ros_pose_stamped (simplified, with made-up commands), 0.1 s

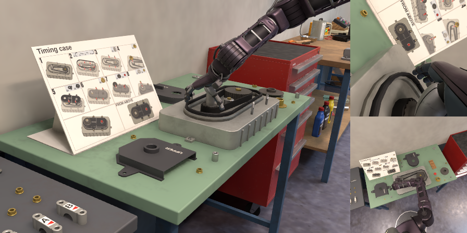R 520 -189 99, -10 -33 -94, 96 -29 -1, 81, tips 13 -21 97, 17 100 98, 3 101 99, -11 101 95, -24 98 78. Base. Camera 300 937 455, 25 -91 -33, -96 -29 7
pose: {position: {x: 0.5204, y: -0.1889, z: 0.0986}, orientation: {x: 0.791, y: 0.586, z: -0.142, w: 0.102}}
gripper: {position: 0.0806}
thumb: {thumb_x: 0.0128, thumb_y: -0.0215, thumb_z: 0.0969}
index: {index_x: 0.0175, index_y: 0.0999, index_z: 0.0978}
middle: {middle_x: 0.0035, middle_y: 0.1012, middle_z: 0.0989}
ring: {ring_x: -0.0105, ring_y: 0.1013, ring_z: 0.0953}
little: {little_x: -0.0237, little_y: 0.0976, little_z: 0.0782}
base: {forward: 0.0000, left: 0.0000, turn_left: 0.000}

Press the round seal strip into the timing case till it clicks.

pose: {position: {x: 0.5212, y: -0.1886, z: 0.0938}, orientation: {x: 0.791, y: 0.586, z: -0.140, w: 0.105}}
thumb: {thumb_x: 0.0128, thumb_y: -0.0217, thumb_z: 0.0968}
index: {index_x: 0.0175, index_y: 0.0996, index_z: 0.0981}
middle: {middle_x: 0.0035, middle_y: 0.1011, middle_z: 0.0989}
ring: {ring_x: -0.0106, ring_y: 0.1013, ring_z: 0.0953}
little: {little_x: -0.0234, little_y: 0.0980, little_z: 0.0778}
base: {forward: 0.0001, left: -0.0001, turn_left: 0.000}
